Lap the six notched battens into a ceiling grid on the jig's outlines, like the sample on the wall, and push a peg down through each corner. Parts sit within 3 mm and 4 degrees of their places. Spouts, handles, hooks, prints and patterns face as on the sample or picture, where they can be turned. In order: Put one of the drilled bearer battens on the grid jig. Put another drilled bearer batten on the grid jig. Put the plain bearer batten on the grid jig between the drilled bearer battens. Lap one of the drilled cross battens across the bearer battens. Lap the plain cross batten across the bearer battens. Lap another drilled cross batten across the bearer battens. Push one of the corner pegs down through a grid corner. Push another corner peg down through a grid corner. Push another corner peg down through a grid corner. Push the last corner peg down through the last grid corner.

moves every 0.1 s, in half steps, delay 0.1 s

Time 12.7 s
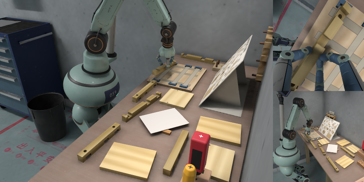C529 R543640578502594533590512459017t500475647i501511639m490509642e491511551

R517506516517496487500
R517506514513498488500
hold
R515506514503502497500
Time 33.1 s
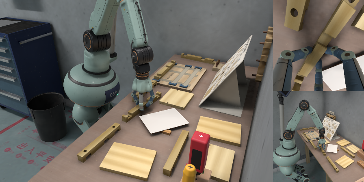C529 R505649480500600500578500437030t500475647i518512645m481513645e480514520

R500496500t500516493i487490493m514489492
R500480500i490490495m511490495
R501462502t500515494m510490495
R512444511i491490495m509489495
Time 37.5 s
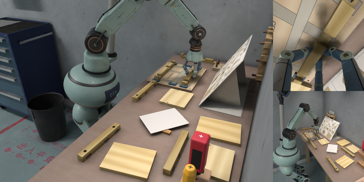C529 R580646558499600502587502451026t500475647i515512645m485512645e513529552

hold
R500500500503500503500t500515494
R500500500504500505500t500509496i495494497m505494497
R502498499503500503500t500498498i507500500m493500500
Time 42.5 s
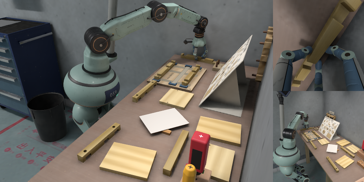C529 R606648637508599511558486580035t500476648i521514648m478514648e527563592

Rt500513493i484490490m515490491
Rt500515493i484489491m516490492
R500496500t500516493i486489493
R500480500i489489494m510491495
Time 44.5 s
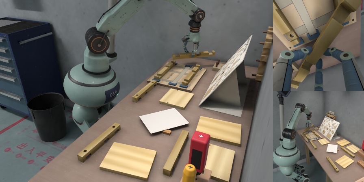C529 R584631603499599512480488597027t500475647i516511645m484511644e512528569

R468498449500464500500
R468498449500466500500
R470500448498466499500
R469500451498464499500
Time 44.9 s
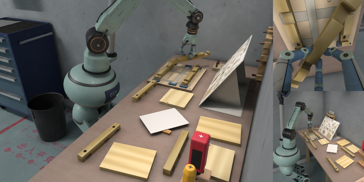C529 R577630591496599511454488588027t500474647i516511645m484511645e508523564

R469498451500464500500i494486495m505489496
R468500449500464500500
R468502449498466501500
R468504449498466501500
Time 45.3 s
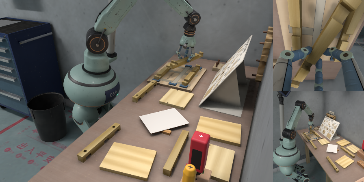C529 R570631580494599509432489572027t500474647i516510645m484510645e503519559

R469510451499466498500
R473518456499468498500
R477526463500474500500t500518492i494487494m503489496
R487528477500484500500
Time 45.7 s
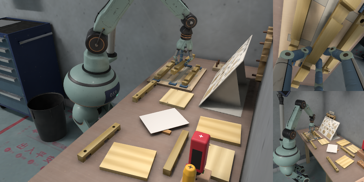C529 R564634570493599507416490553027t500474647i516510645m484510645e501518555

R493528490500492500500
R497516497500496500500i495487495
hold
hold
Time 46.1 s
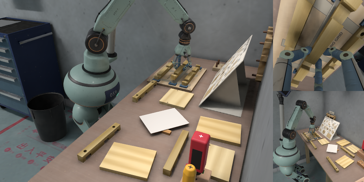C529 R562639567492599507413490548027t500474647i516510645m483510644e503519555

R499506498497498503500
R499514498496498507500
R500516500
R500516500
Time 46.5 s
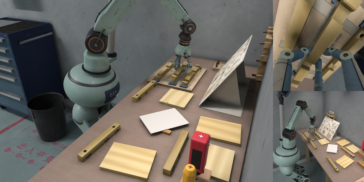C529 R562641567489599505413488547027t500474647i516510645m483510644e505521555

R501512498500498500500
R503510497
R504510499
R504510499499500498500
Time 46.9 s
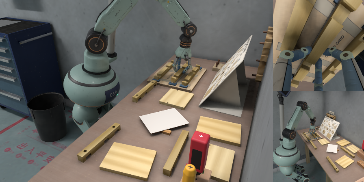C529 R562643567489599505412488546027t500474647i516510645m483510644e507522555

R500510500495500491500
R496508501494500485500
R496506501494500485500
R497506503495500489500t500519492i496488496m503489497
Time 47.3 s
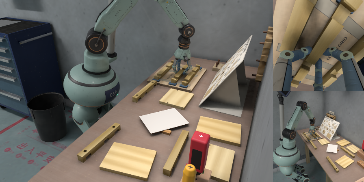C529 R562645567496600502412496547027t500474647i516510645m483510644e505521556

R499502502496500495500
hold
hold
R500500500498500499500t500515494i497491497m504494498
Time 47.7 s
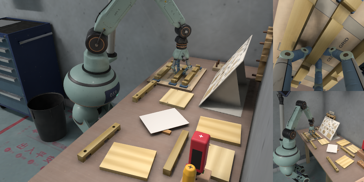C529 R562646567499600499412500547027t500474647i516510645m483510645e504520556

Rt500505498i499497499m501497499
R500498500t500499500i501500500m499500500
R500494500t500497500i503501500m497501500
R500478500t500496500i504502500m495502500
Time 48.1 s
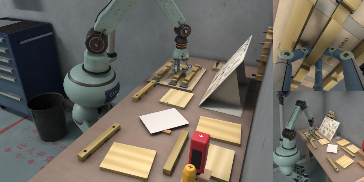C529 R562646567500600498412501547030t500472647i517511645m483511645e504520557

R499462496500502500500t500491499i513506501m487506501
R484454475500514500500t500494499
R467456451500530500500m492504501
R453466431500544500500t500501500i504502501m497502501
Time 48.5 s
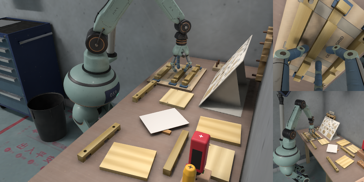C529 R560637563500600498416501554051t500464646i528516646m472516646e496514554

R445480418500550500500
R443490412500552500500
R441496413501554502500
R441498413499554502500
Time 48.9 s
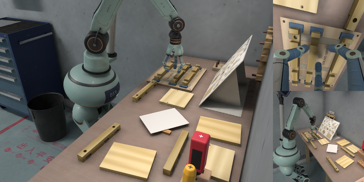C529 R547633545500600499442501581054t500465647i530518647m470517647e485509547

R441498411498554501500
R441500413498554501500
R443500412498554501500
R443500412499552502500
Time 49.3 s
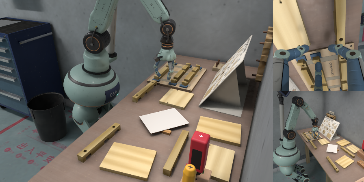C529 R534633526500600499480501598054t500465647i530518647m470517647e478506543

R441500413501552502500
R441500413500554500500
R443500411498554501500
R443500411498554501500
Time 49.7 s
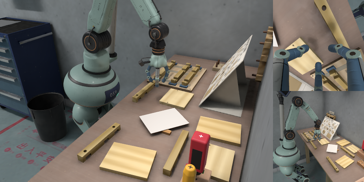C529 R521633506500600500521500598054t500465647i530518647m470517647e474505538

R443500411498554501500
R440500409499554502500
R440500409499554502500
R440502409498554501500
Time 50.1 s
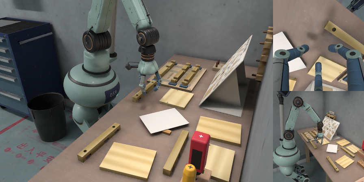C529 R508633487500600501559500581054t500465647i530518647m470517647e472506531

R443500411498554501500
R443500412499554502500
R443502412499554502500
R442502409498554501500
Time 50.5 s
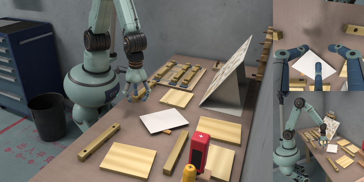C529 R495633467500600501586500550054t500465647i530518647m470517647e470509522

R441502411498554501500
R441500411498554501500
R443500412498554501500
R443502411498554501500
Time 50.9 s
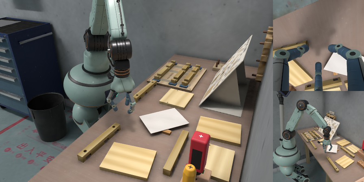C529 R482633448501600500599499511054t500465647i530518647m470517647e467514510

R441502411501554502500
R441504411501554502500
R441506413498552501500
R448510423498546501500
